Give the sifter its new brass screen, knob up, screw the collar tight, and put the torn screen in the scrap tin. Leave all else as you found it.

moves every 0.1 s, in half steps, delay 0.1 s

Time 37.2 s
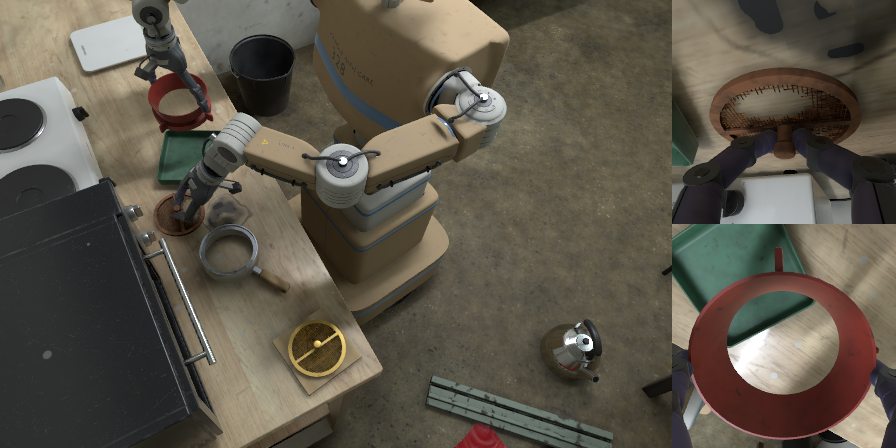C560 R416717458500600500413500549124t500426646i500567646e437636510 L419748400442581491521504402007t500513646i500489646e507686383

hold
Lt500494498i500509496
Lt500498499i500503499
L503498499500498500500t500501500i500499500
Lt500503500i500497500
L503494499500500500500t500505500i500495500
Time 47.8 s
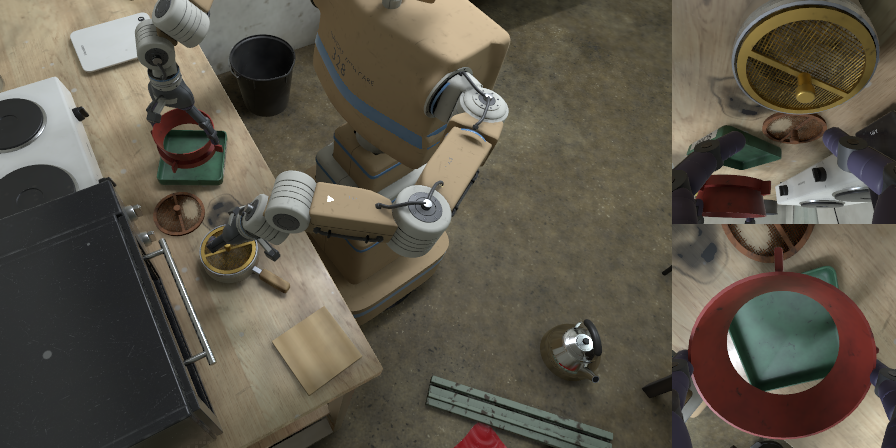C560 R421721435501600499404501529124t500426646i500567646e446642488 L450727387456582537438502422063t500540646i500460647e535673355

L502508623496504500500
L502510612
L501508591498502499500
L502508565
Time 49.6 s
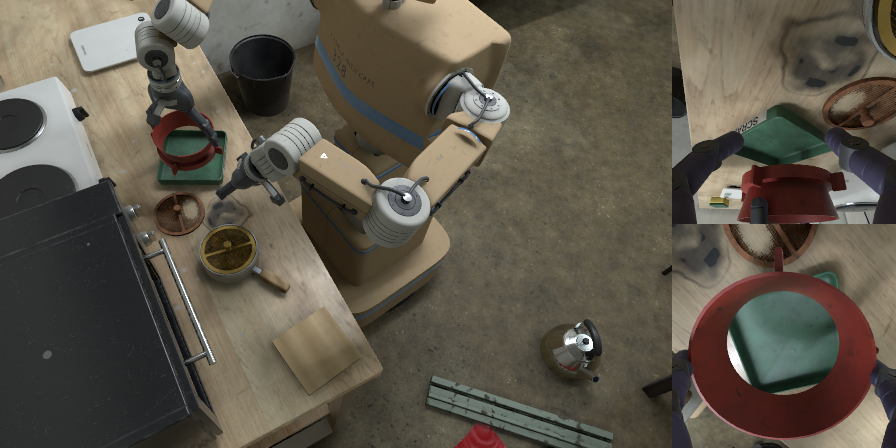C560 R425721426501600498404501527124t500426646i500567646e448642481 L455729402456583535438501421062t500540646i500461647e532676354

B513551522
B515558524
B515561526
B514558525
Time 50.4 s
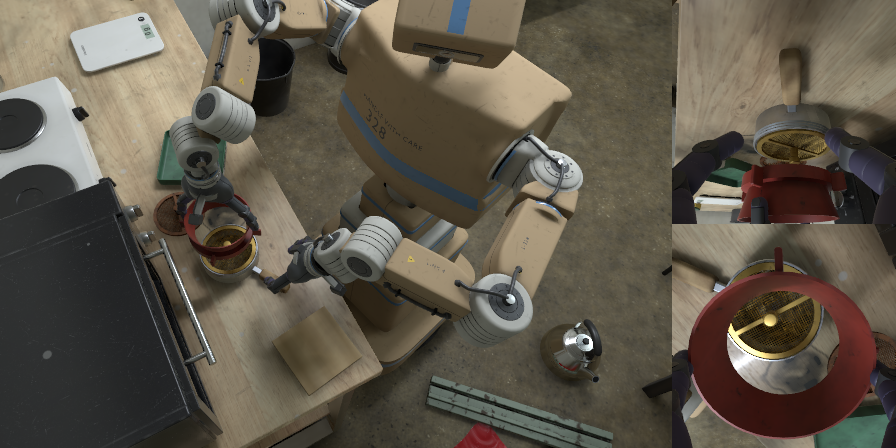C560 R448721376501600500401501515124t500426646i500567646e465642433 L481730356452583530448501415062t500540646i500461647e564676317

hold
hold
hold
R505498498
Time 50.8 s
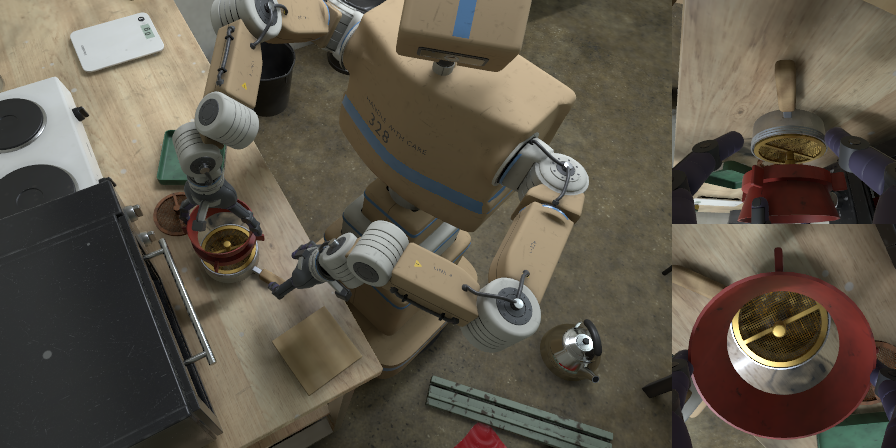C560 R449721375501600499401501515124t500426646i500567646e466642432 L481729355452583530448501415062t500540646i500461647e565676316

hold
hold
hold
R503506499500484500500 L491516509t500495500i500505500
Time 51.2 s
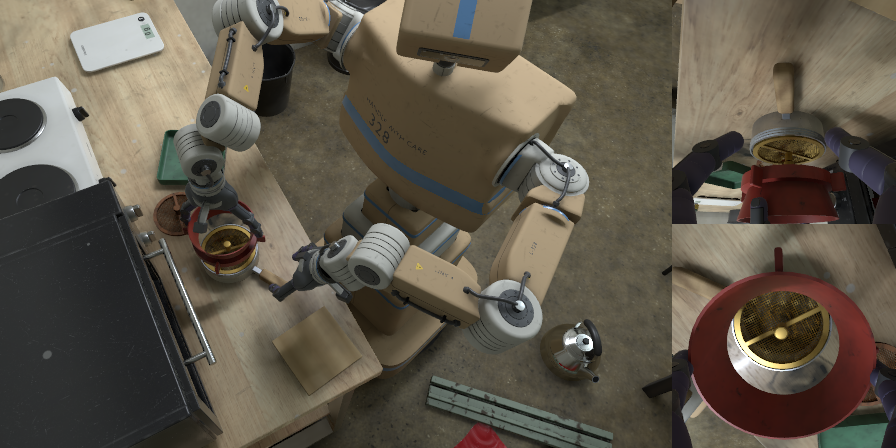C560 R449721375501600499401501514124t500426646i500567646e466642431 L481730355452583530448501415062t500540646i500461647e565676316

R503518495500470500500 L482536514499498502500
R502538496501474498500 L477556516499496502500t500495500i500505500
R503552499499486497500 L476568517t500495500i500505500
R503544504498496499500 L485564513t500495500i500505500
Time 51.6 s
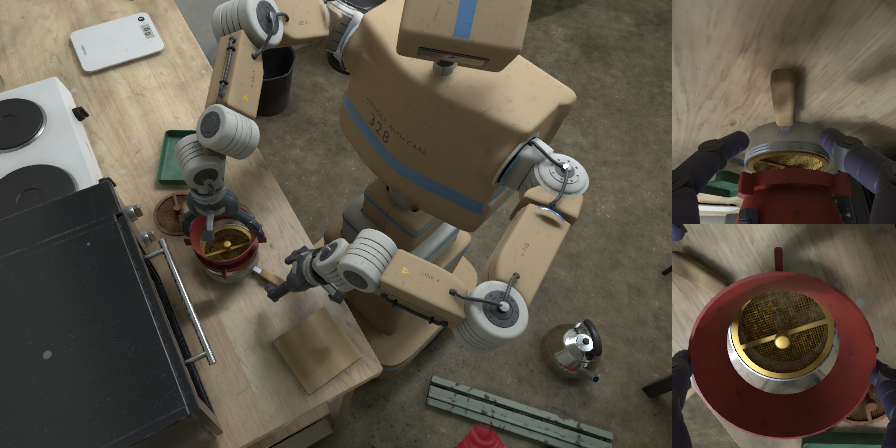C560 R449729374502600500400502499124t500426646i500567646e465646430 L477740358451582529449500414050t500534646i500467647e561682318

R503528504 L495554506t500495500i500505500
R503510504 L501528503499498502500t500495500i500505500
L504508502t500495500i500505500
Lt500495500i500505500
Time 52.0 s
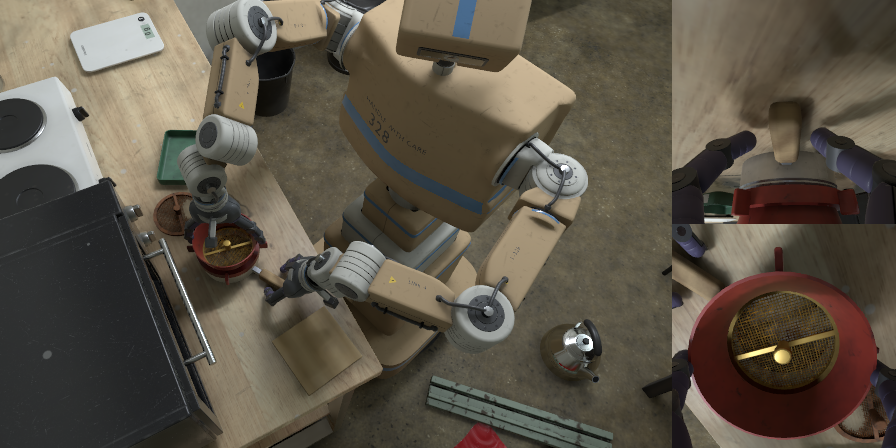C560 R449732374502600499400502499124t500426646i500567646e463647430 L476748359451582528450500413036t500526646i500473647e560687318

Lt500495500i500505500
Lt500495500i500505500
Lt500495500i500505500
Lt500495500i500505500
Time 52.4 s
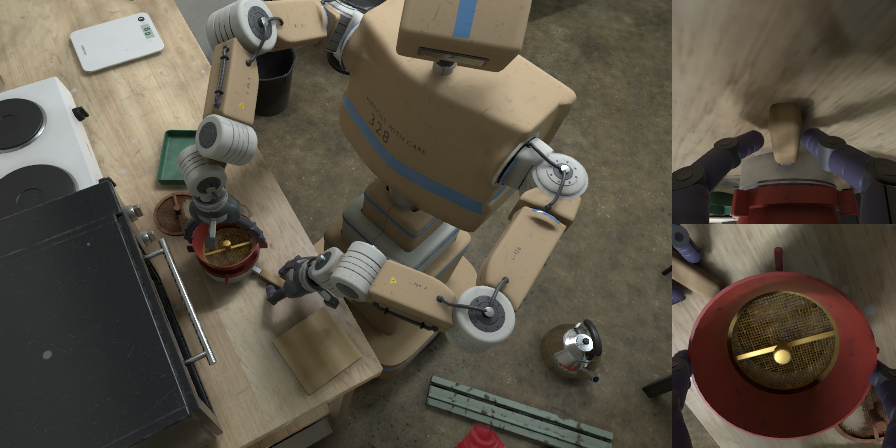C560 R449732374502600499400502499124t500426646i500566646e463647430 L476748359451582528450500413024t500520646i500479647e560687318

Lt500495500i500505500
Lt500501500i500505500
Lt500501500i500505500
R503502504500508500500 Lt500498500i500501500
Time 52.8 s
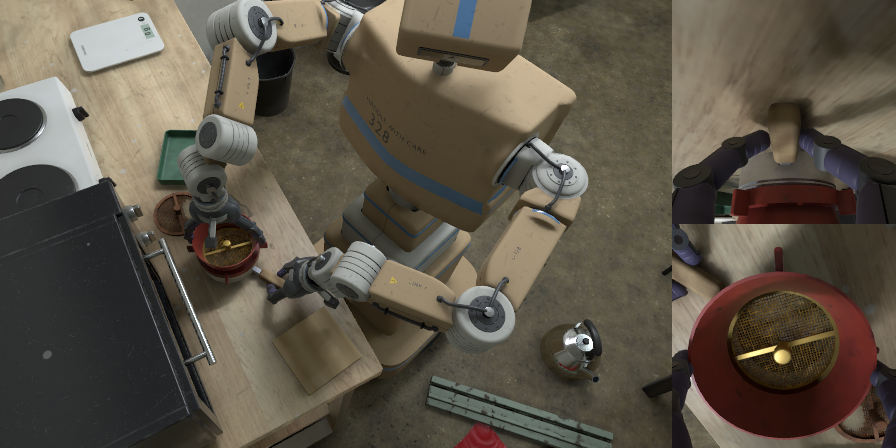C560 R449732374502600499400502499124t500426646i500566646e463647430 L476748359451582528450500413020t500520646i500483647e560687318

R503504504500544500500 L502498501t500486495i500515494
R503506504502582501500 Lt500475489i500530484
R504506502502604501500 Lt500469483i500540474
R504506502502610501500 Lt500471484i500539475
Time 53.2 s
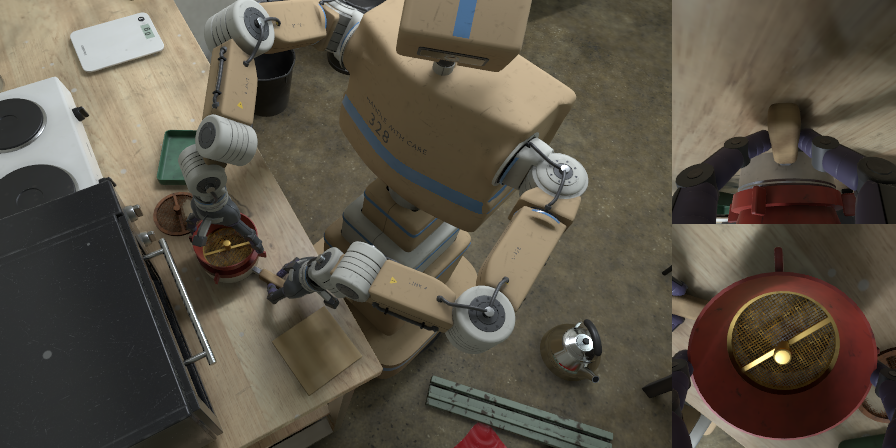C560 R449732374502600499411502545124t500426646i500566646e461650430 L476748359451582528450500413015t500517646i500485646e560687318

R503506504502610501500 Lt500471484i500539475
R503506504502612501500
R503506504502610501500e502512490 Li500540475
R503506504502610501500
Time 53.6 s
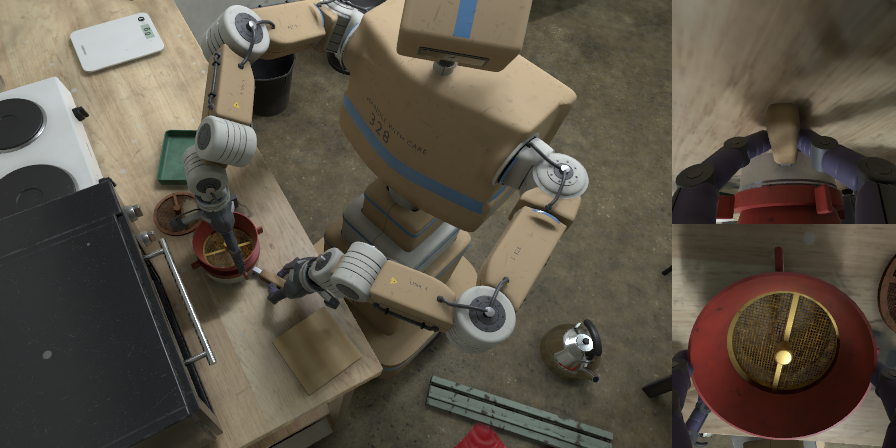C560 R450733374501600498468502595124t500426646i500566646e459652429 L476748358451582528450500413015t500516645i500485646e560687318

R503506504502608501500e507506490
R503506504503612499500e507508490
R503506504503610499500e510506489
R501506503503608499500
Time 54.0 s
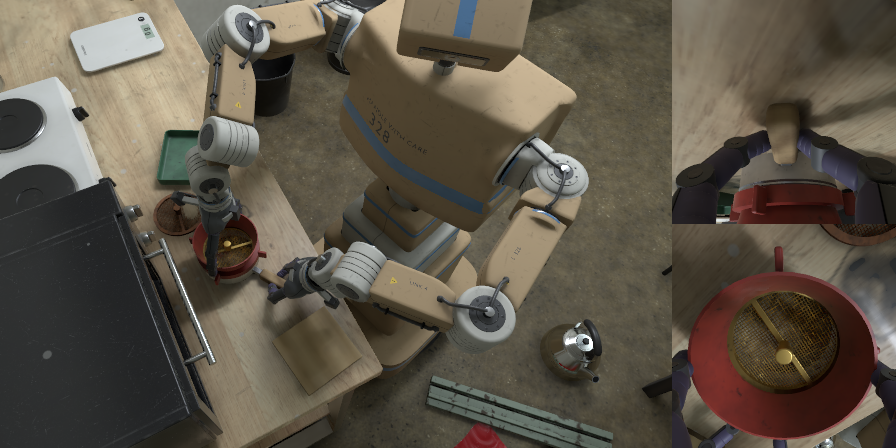C560 R450733374499600498544502590124t500426646i500567645e460652429 L476748358451582528450500413015t500516645i500485646e560688318

R501506503503608499500e509510486
R501506503503610499500e510508487
R503506504503608499500e513506486
R501506503501608498500e510506487
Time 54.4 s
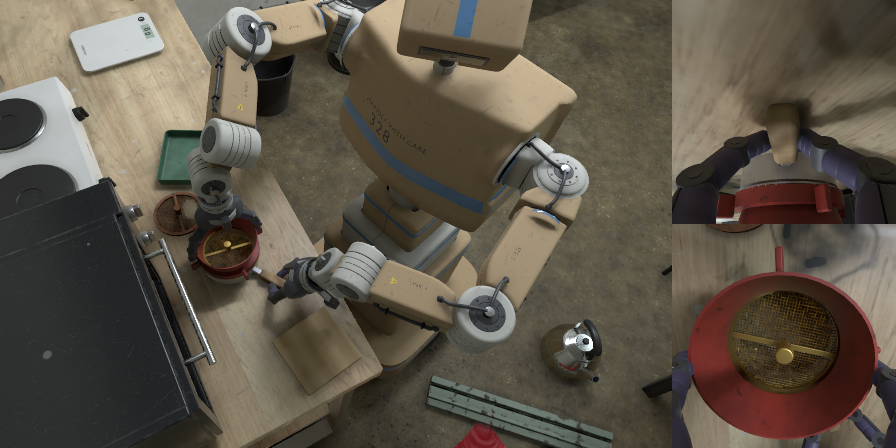C560 R450733374498600499594502533124t500426646i500567645e461653428 L476748358451582528450500413015t500516645i500485646e560687318

R501506503501608498500e508510488
R500506504501608498500e508510488
R500506504502608496500e507512490
R500506504499612497500e502512492
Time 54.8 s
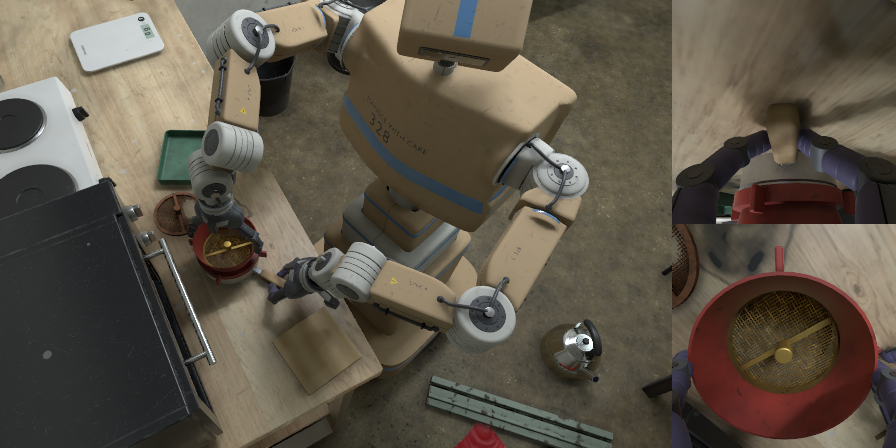C560 R450733373498600501591502458124t500426646i500567645e462653427 L476748358451582528450500413015t500516645i500485646e560687318

R498506504499610497500e502512492
R498506504499612497500e501510494
R498506504499610497500e500510496
R497506505498610499500e496508498
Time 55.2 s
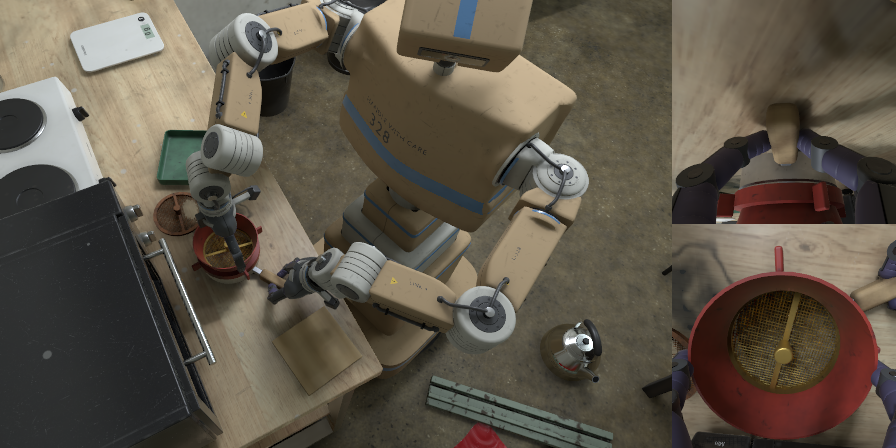C560 R450733373499600502526502404124t500426646i500567645e463653426 L476748358451582528450500413015t500516645i500485646e560687318

R497506505498610499500e494510499
R497506505498610499500e493508501
R499506506496610498500
R499506506498604499500e493508501
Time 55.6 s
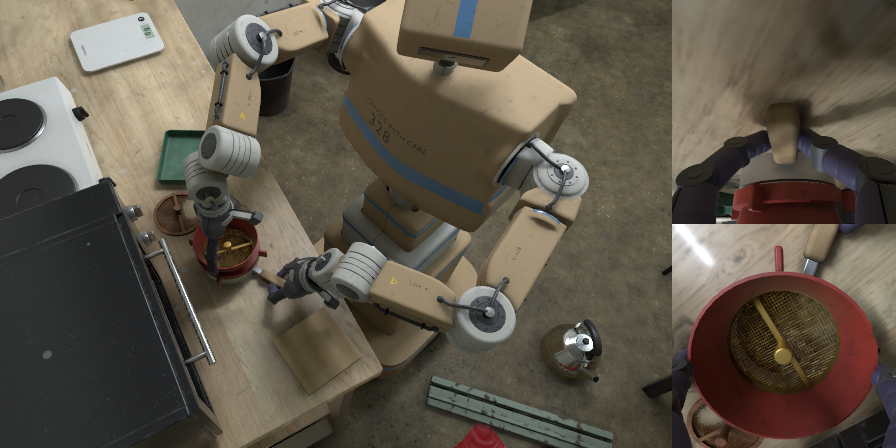C560 R449733374500600502460502408124t500426646i500567645e463654426 L476748358451582528450500413015t500516645i500485646e560687318

R500506504498568499500
hold
hold
hold
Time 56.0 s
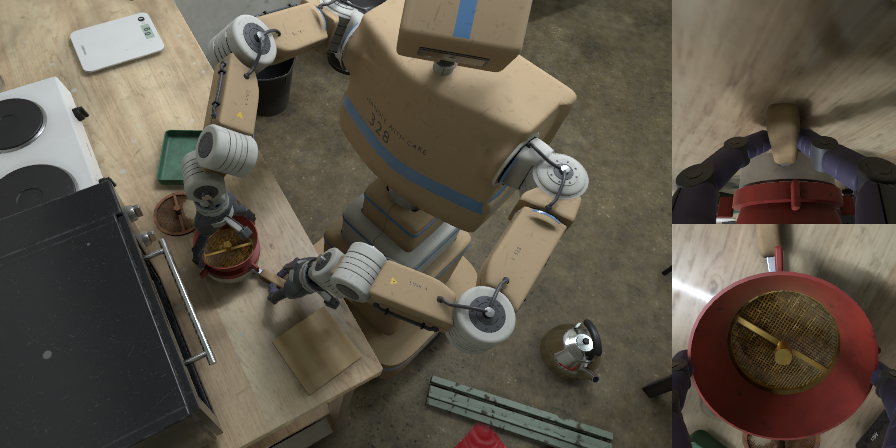C560 R449733374502600502435503424124t500426646i500566645e462654426 L476748358451582528450500413015t500516645i500485646e560687318

R501502503496500503500t500518505i500474504
R501500503496500505500t500499500i500500501
R503498504t500498500i500502501
R503498504496494503500t500497499i500503500
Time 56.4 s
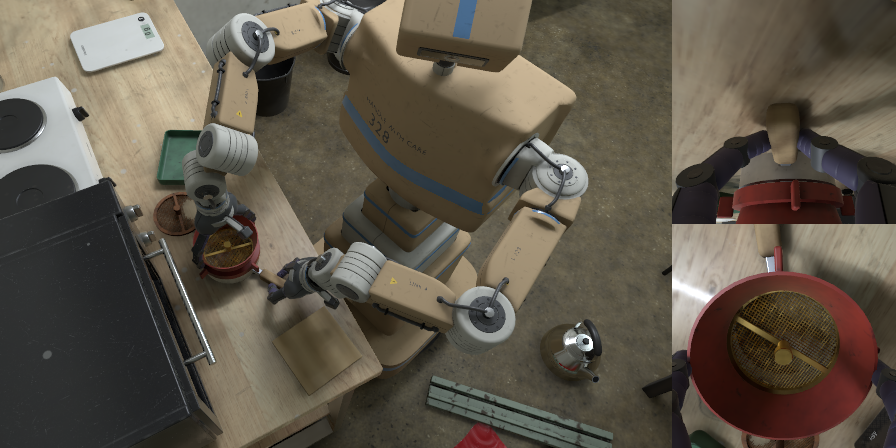C560 R449733374500600501435501424126t500423645i500570645e462654427 L476748358451582528450500413015t500516645i500485646e560687318

R503496504495456502500t500492496i500511498
R503496504497414501500t500488493i500513496
R501496503497390501500t500494496
R501498503500386500500t500502501i500502499
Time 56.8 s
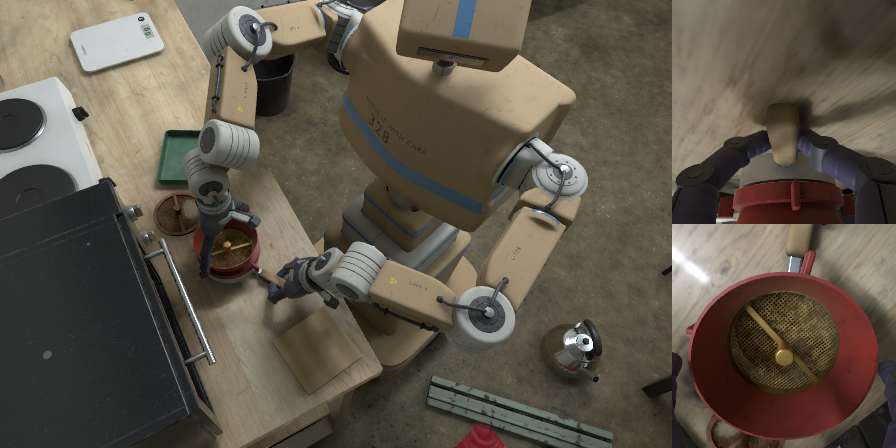C560 R449733374500600499490499401126t500414640i500583642e461651429 L476748358451582528450500413015t500516645i500485646e560687318

R501498503500388500500i500499500
R503498504500386500500t500504502i500498501e508496497
R503498504500386500500e502506496
R501498503500388500500
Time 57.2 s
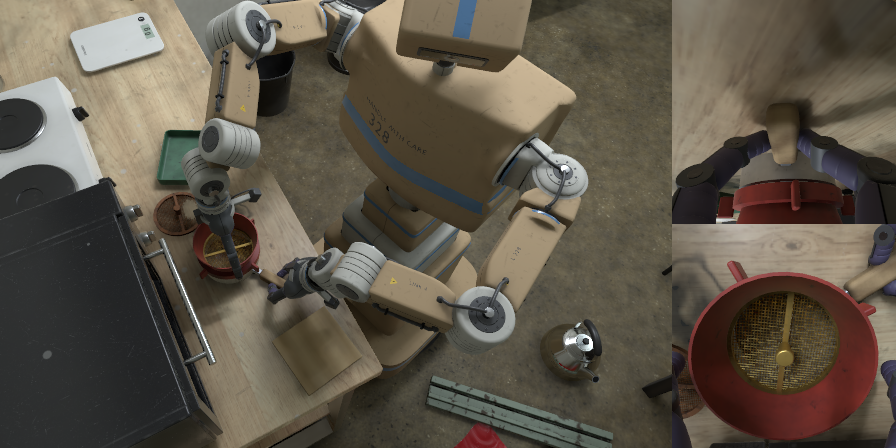C560 R450733374501600499557499418126t500418642i500582643e462649429 L476748358451582528450500413015t500516645i500485646e560687318

R501498503500386500500e503508493
R501496503500386500500
R501498503500386500500e502512492
R503496504500386500500
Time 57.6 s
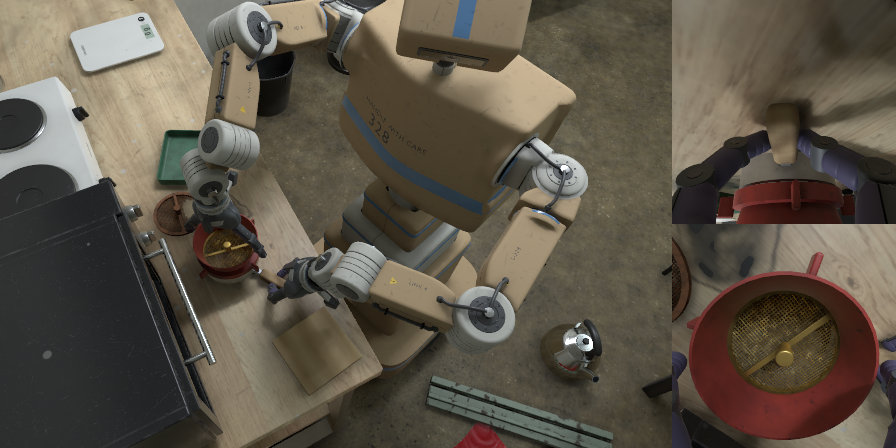C560 R449733373501600500599499486126t500419642i500581643e463649428 L476748358451582528450500413015t500516645i500485646e560687318

R503498504500388500500e503508493
R501498503500388500500e503510493
R501498503500388500500e503510493
R503498504500388500500e505506494
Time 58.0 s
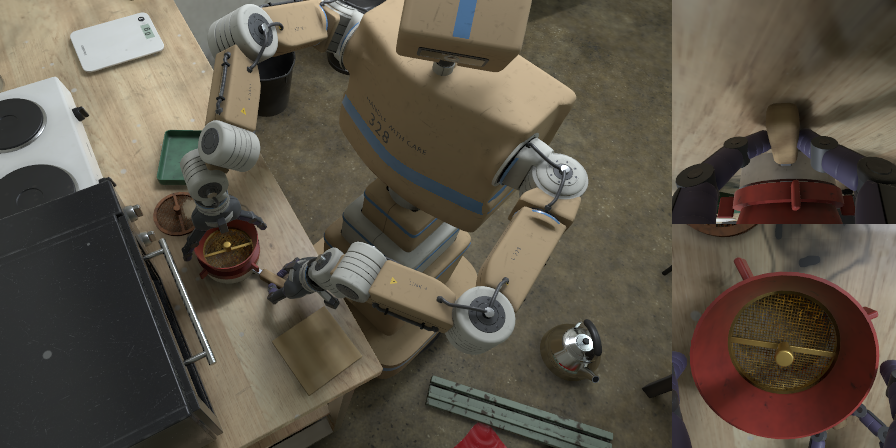C560 R449733374501600501571499570126t500419642i500581643e464650428 L476748358451582528450500413015t500516645i500485646e560687318

R503498504500388500500e505504494
R500498504500386500500e505504494
R501498503500386500500e503508495
R501498503500388500500
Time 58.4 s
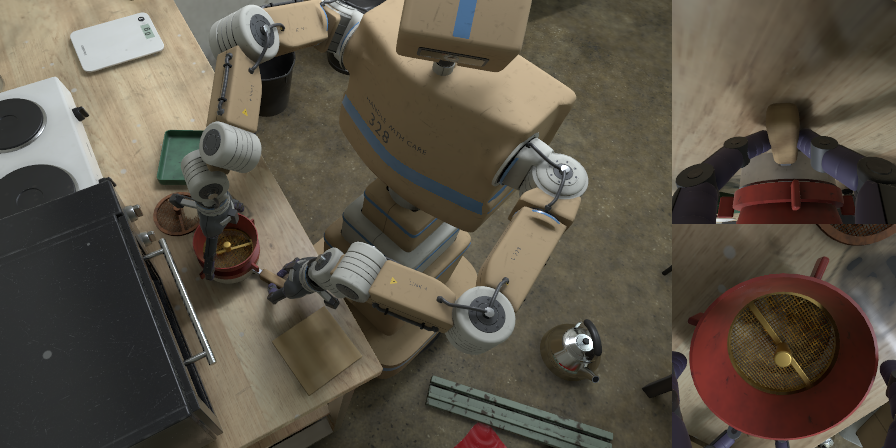C560 R450733373500600501499499600126t500419642i500581643e464650427 L476748358451582528450500413015t500516645i500485646e560687318

R503498504500384500500e504502497
R503498504498384499500e498504499
R502498505498386499500e495508497
R501498503500396500500
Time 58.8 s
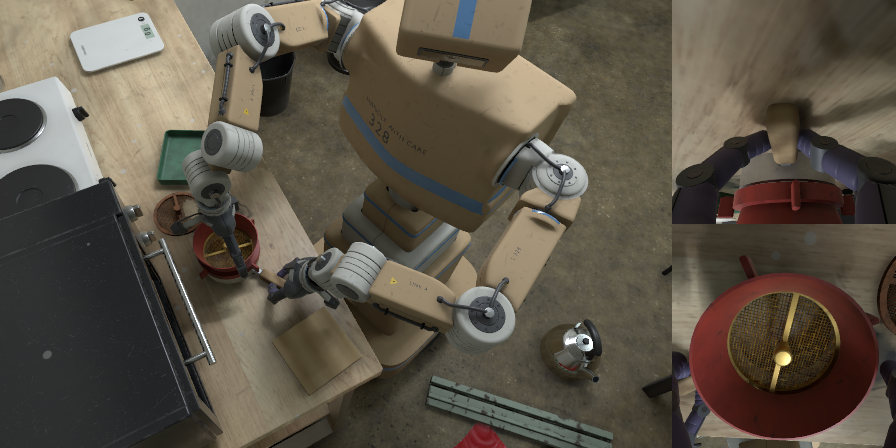C560 R449733374499600501426499567126t500419642i500581643e464649428 L476748358451582528450500413015t500516645i500485646e560687318

R501498503500432500500
R501496503500472500500
hold
hold
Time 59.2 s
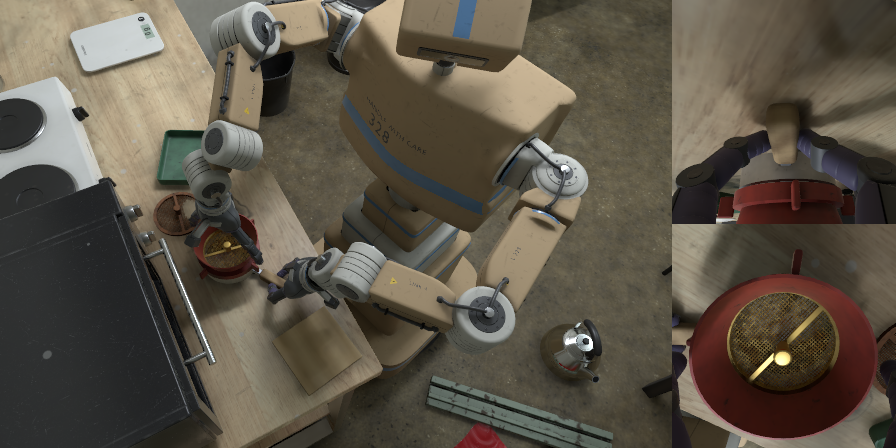C560 R449733374499600501414499550126t500419642i500581643e465648428 L476748358451582528450500413015t500516645i500485646e560687318

hold
hold
R503498504
R504498502
hold
Lt500472486i500540474
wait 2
R501498503499502502500t500510504i500486504
R500498504499504502500t500511504
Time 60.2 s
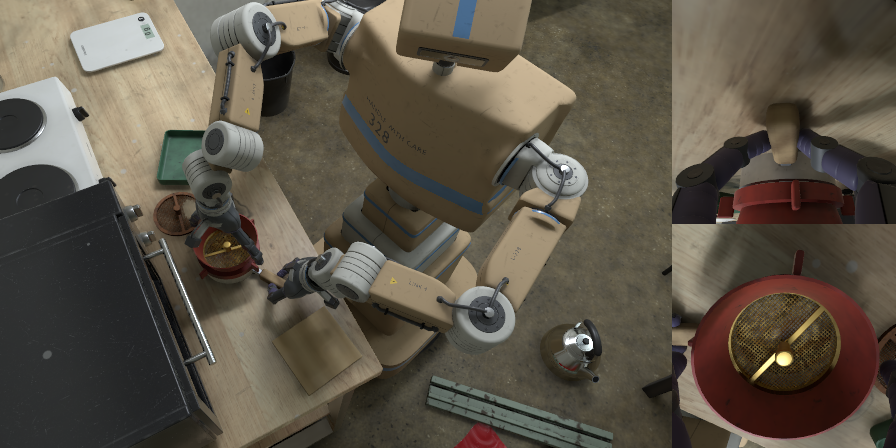C560 R450733373499600501414499551126t500419642i500581643e465648428 L476748358451582528450500413015t500516645i500485646e560687318

R500498504498502499500t500509503
R502498505t500502500i500497501
R502498505498500499500t500504502i500479505
R502498505498508499500t500518505i500458505
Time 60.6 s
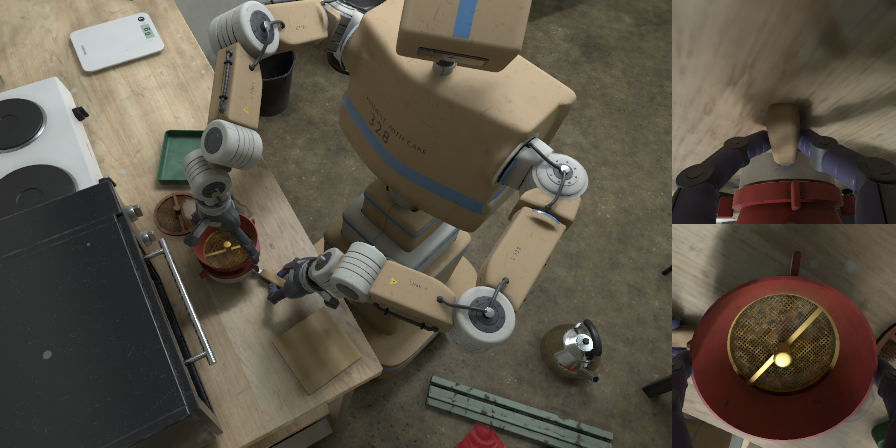C560 R449733374499600500414499552126t500427645i500572645e464648429 L476748358451582528450500413015t500516646i500485646e560687318

R501498503498544499500t500530506i500444501
R504500502500584500500t500532506i500447501
R502500501500606500500t500538507i500445497
R504502502498610499500
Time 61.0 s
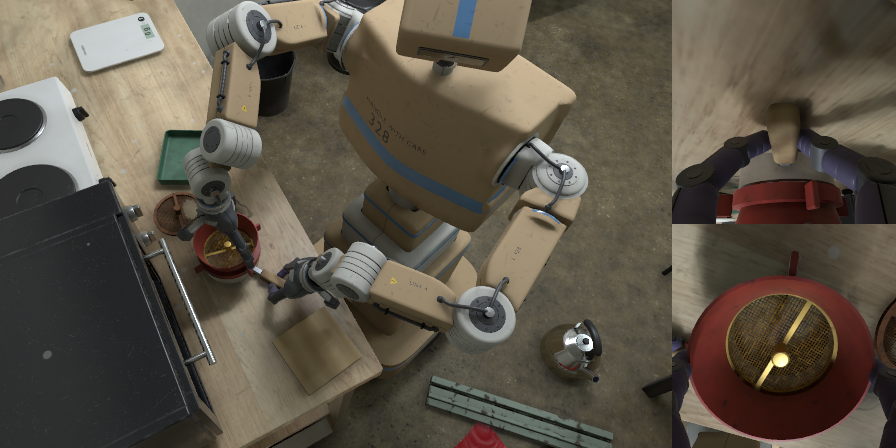C560 R449733374499600500441499581124t500427645i500567647e462651428 L476748358451582528450500413015t500516646i500485646e560687318

R504502502500612500500t500536506
R504502502501614498500e504518486
R504502502501616498500e508510488
R503504504502612501500
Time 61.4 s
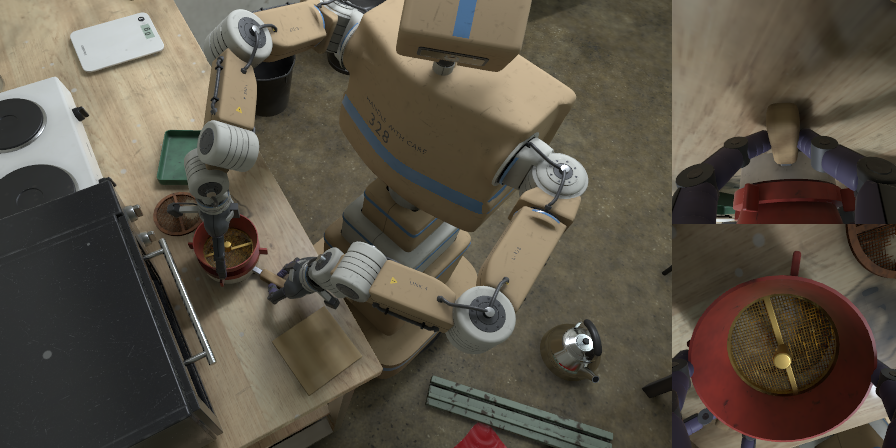C560 R449733374500600500527500596124t500427646i500567645e461653428 L476748358451582528450500413015t500516646i500485646e560687318

R501504503502614501500e508508488
R504504502503614499500e509506491
R503506504501614498500e507506490
R503506504501616498500
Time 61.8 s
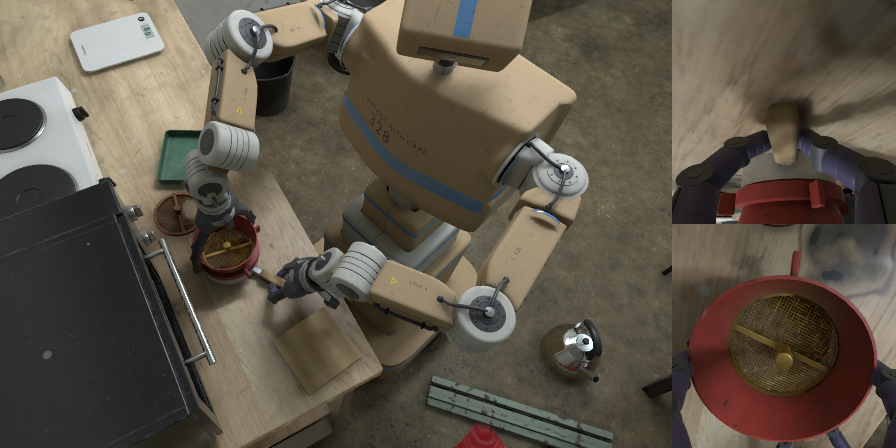C560 R449734374499600500583500556124t500427646i500567645e461653427 L476748358451582528450500413015t500516646i500485646e560687318

R501506503501614498500e504510491
R501504503501612498500e507506490
R500504504501614498500e506504492
R500506504501610498500e503508495
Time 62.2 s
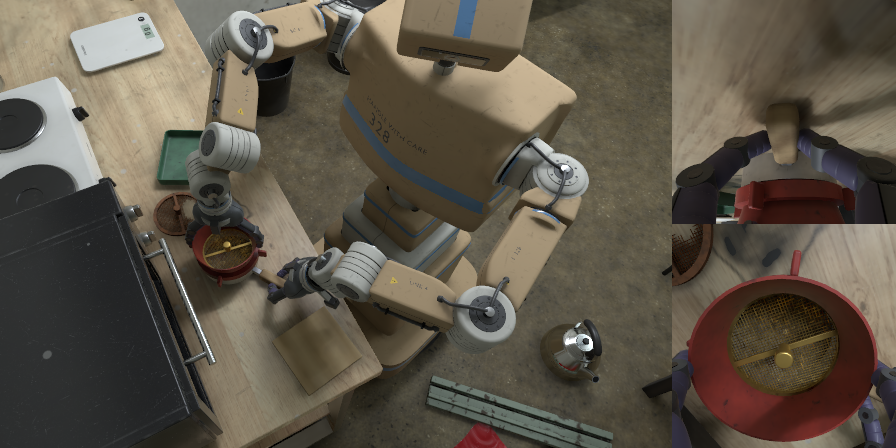C560 R450734374499600500595501469124t500427646i500567645e461654427 L476748358451582528450500413015t500516646i500485646e560687318

R500504504499594497500
R498504504499570497500e499508497
R497504505499558497500
R497504505499554497500
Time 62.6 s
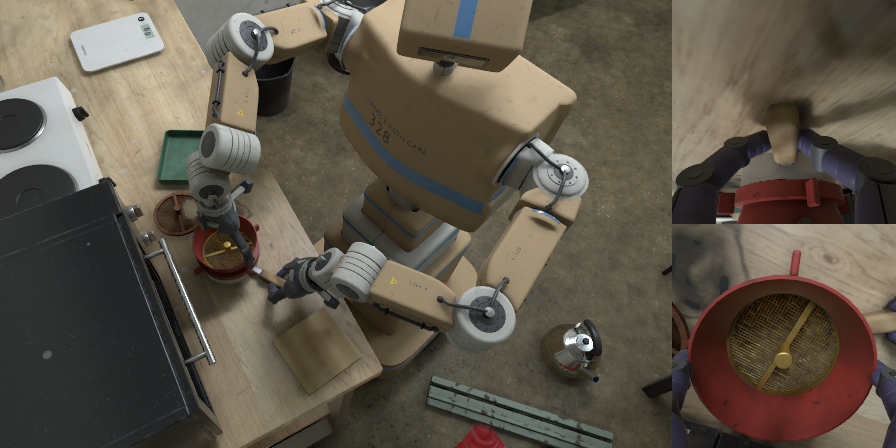C560 R450734373499600501568501426123t500427646i500567645e462654427 L476748358451582528450500413015t500516646i500485646e560688318

R497504505499544497500e496506500
R498504504498532499500
R498504504498526499500
R497504505498524499500
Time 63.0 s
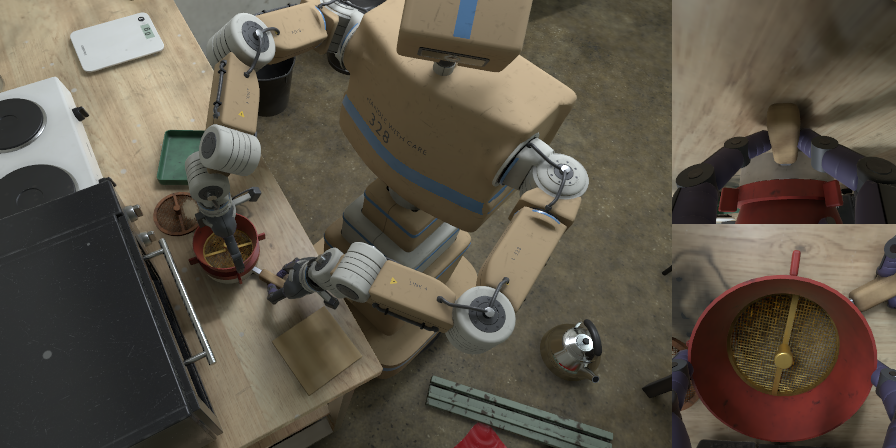C560 R450734374500600501543501410123t500426646i500566645e462654426 L476748358451582528450500413015t500517646i500485646e560687318

R496504503498524499500
R496504503496524498500e497500501
R496504503496526498500
R496504505498526499500
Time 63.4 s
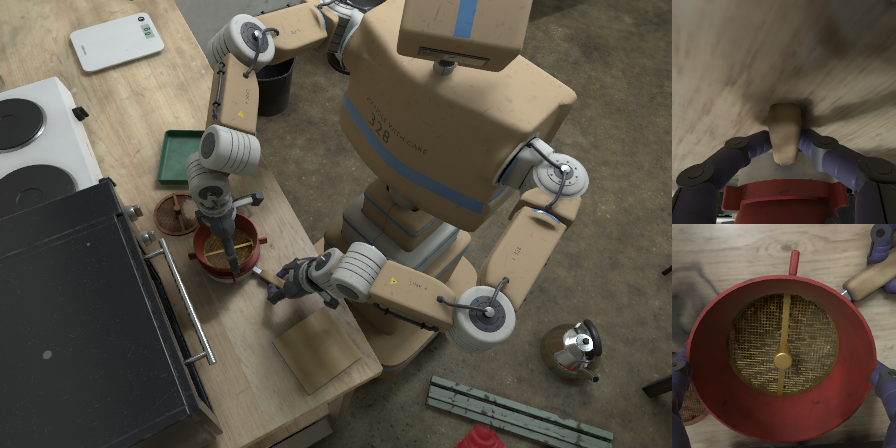C560 R450734374500600501530501404123t500426645i500566645e462653427 L476748358451582528450500413015t500517646i500485646e560687318

R495504502498522499500
R495504502498516499500
R495504502498514499500
R495504502497514501500
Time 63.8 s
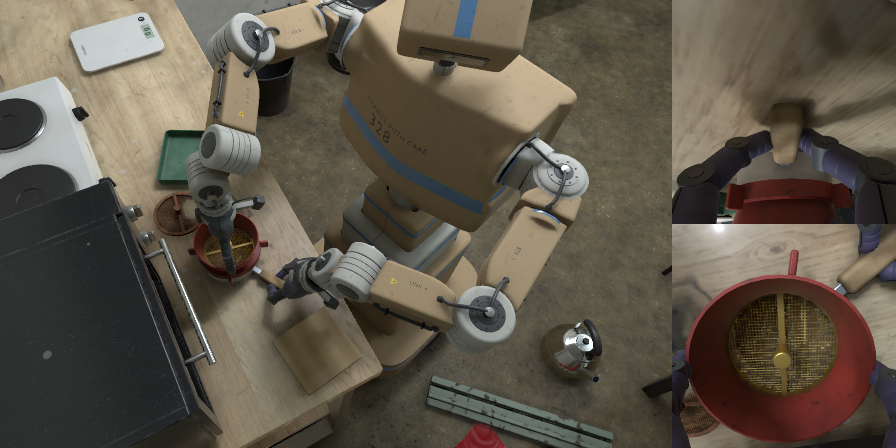C560 R450734374501600501522501402123t500426645i500565646e462654426 L476748358451582528450500413015t500517646i500486646e560687318

R495504502497514501500
R495504502498512499500
R495504502498512499500
R495504502497514501500
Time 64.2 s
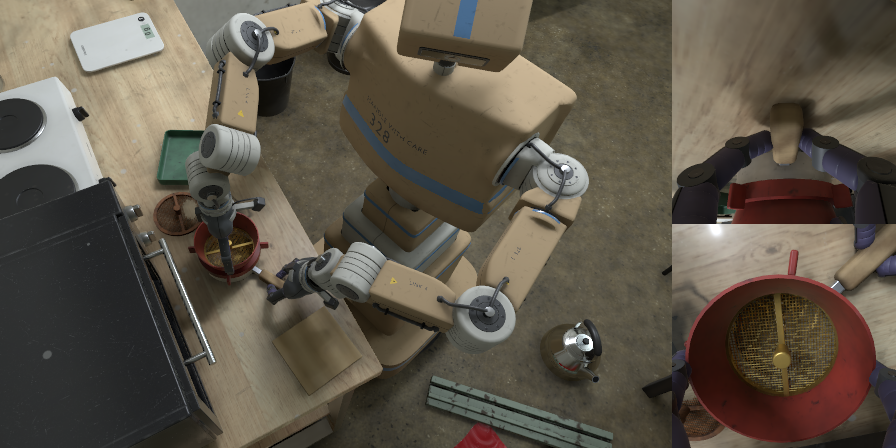C560 R450734374501600501516501401123t500425645i500565646e461654427 L476748358451582528450499413015t500517646i500486646e560687318

R495502502497514501500
R495502502498514499500e497504501
R495504502498514499500
R495504502497514501500
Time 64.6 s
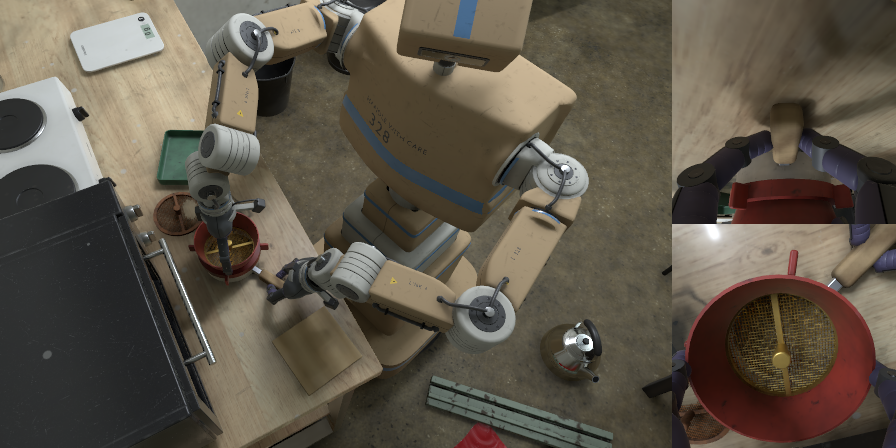C560 R450734374501600501511501401123t500425645i500565646e461654427 L476748358451582528450499413015t500517646i500486646e560687318

R495504502497520501500
R495502502497526501500t500537507i500449499
R493502501497530501500 L504498506501500498500t500469484i500537476
R500498504500496500500 L503498504500500500500
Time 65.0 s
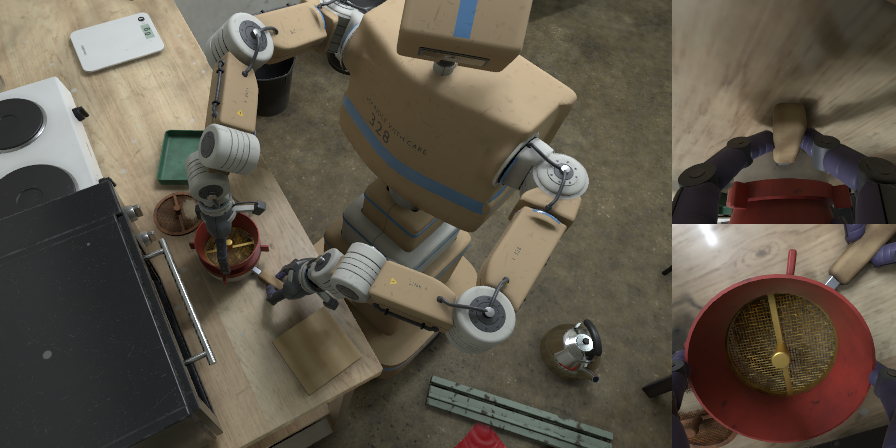C560 R450734374501600501501501400124t500424645i500564646e461654427 L475748358450582528450499413015t500520647i500488645e560687318

L502498505
Lt500468483i500536477
Lt500470484i500539476
hold
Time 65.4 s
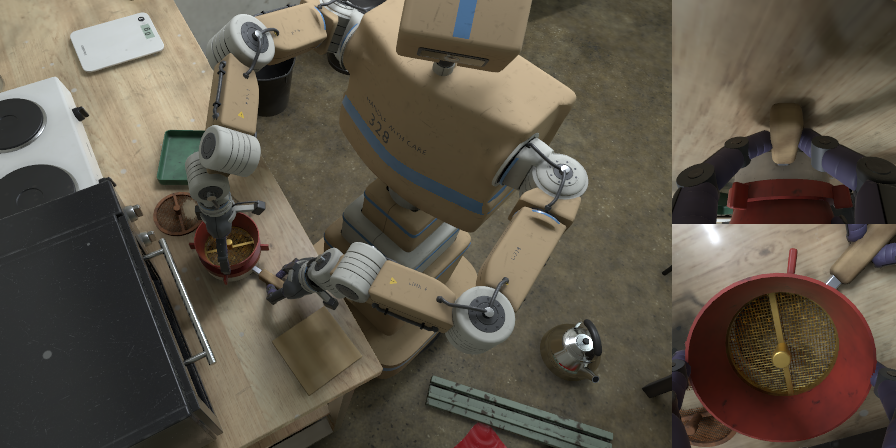C560 R450734374500600502507502400123t500425645i500565646e462654426 L475748358450582528450499413015t500517646i500485646e560687318

Rt500524506i500466502 Lt500480491i500527487
Rt500506502i500492502 L502496501500498500500t500495498i500507498
Rt500499500i500501500 Lt500501500i500499500
Rt500497499i500503500 L501498503t500503500i500497500
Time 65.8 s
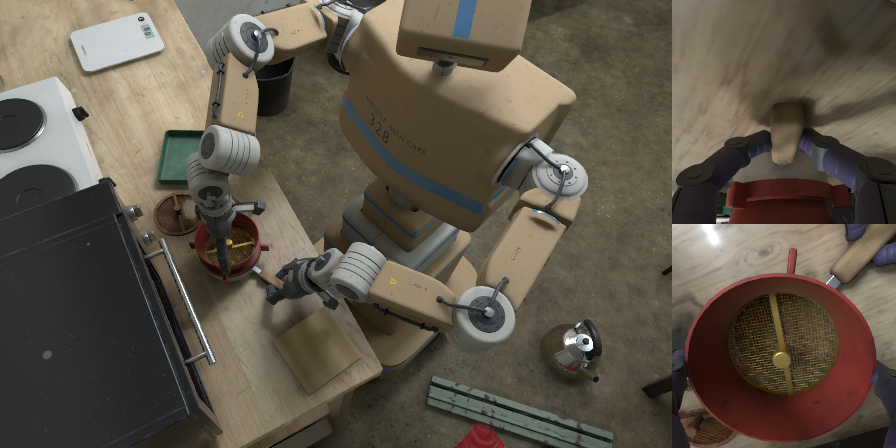C560 R450734374501600502506502400126t500423644i500567645e461654427 L476748358450582528450499413018t500519647i500484646e560687318

R502492501t500495498i500506501e504494500 L501492503500500500500t500506500i500494500
R502474501t500492495i500513498e513482502 L501474503t500512499i500487500
R503458504t500495496i500510498 L502458501t500509499i500489500
R503450504t500501501i500504499 L503452504
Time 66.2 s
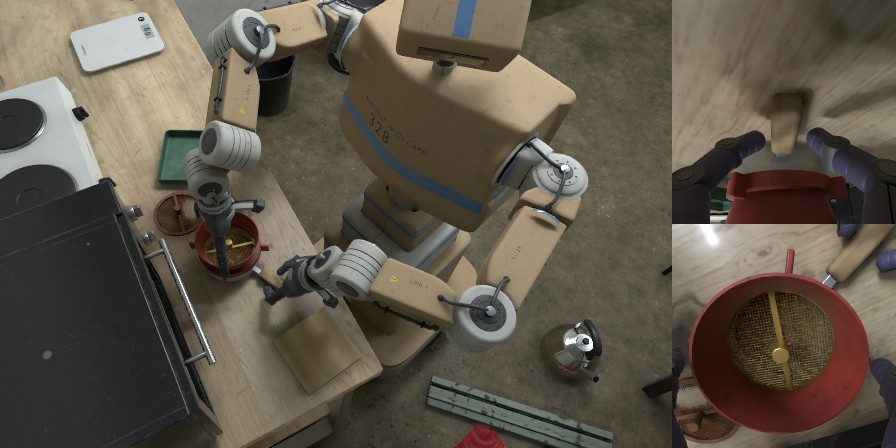C560 R450729374501600501506501400126t500415640i500579644e463650427 L476743358450582528450499413041t500530646i500472646e560685318

R501456503t500505503 L501454503t500500501
R503474504t500505503 L501472503t500499500
Ri500499500
hold
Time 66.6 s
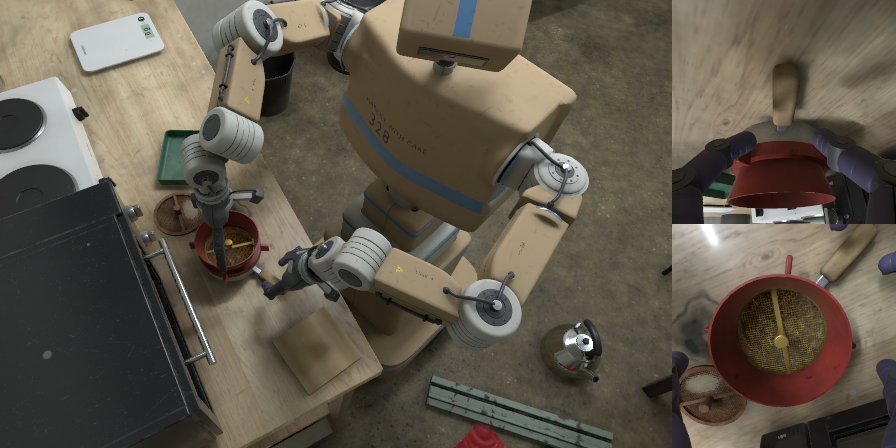C560 R450724374501600501506501400126t500421643i500578644e466648427 L476738358450582528450499413042t500529646i500471646e560681318

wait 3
R500498504
hold
R502498505
hold
hold
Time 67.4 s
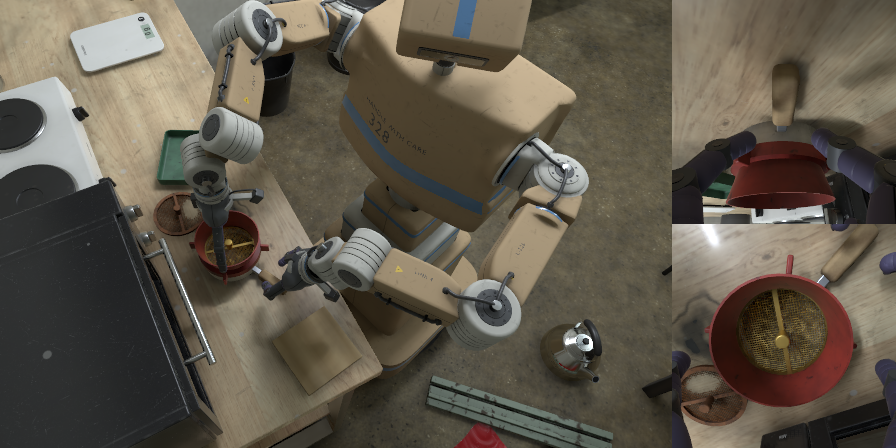C560 R450724374501600501506501400126t500421643i500578644e465648427 L476738358450582528450499413042t500529646i500471646e560681318

R492498512498484504500t500502501i500499501 L519486487t500502500i500498500
R483498523498468510500t500511503i500489503 L539474470
R471498533495450515500t500512502 L561460451
R462498542493434519500t500510501i500490501 L578450438
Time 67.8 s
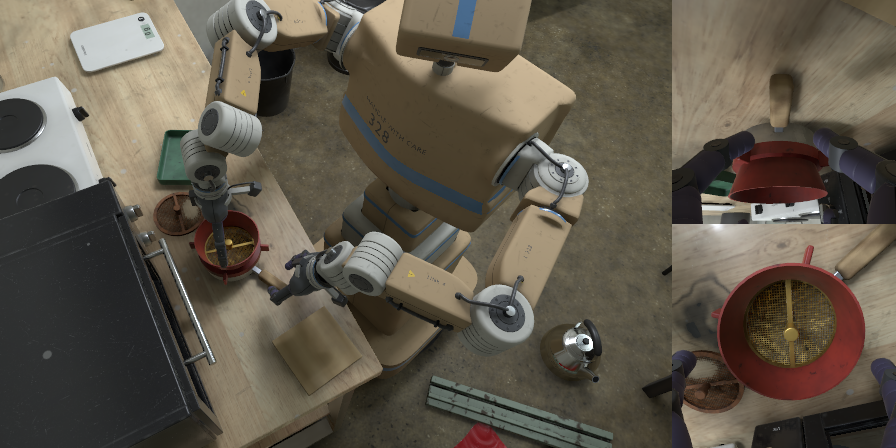C560 R446724378494600499526500404123t500430646i500570646e461645433 L482734352450582527451499413045t500531646i500469646e568679314

R455500549490424522500t500508500i500488500e454470578 L588442427501502498500
R454498551486422520500t500508500i500488500e453472590 L591440424
R453498553483422516500t500506500i500488500e441494601 L591442426
R451500552482422516500t500505500i500488500e432516611 L587444428e589460489
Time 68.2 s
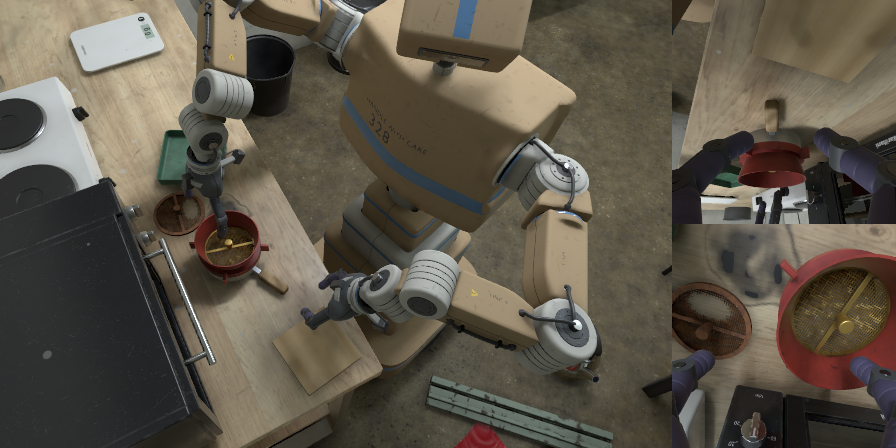C560 R436724387485597483574500433099t500441646i500556647e450640452 L501722336450582528450499413045t500531646i500469646e588674308

R449500551478422514500t500506500i500488500e430538620 L569456444e570464498
R449500551477420511500t500507500i500488500e440548622 L549466461e547470503
R447500552477420507500t500508500i500488500e452560621 L526482482501500498500
R447500550477422502500t500508500i500488500e465562601
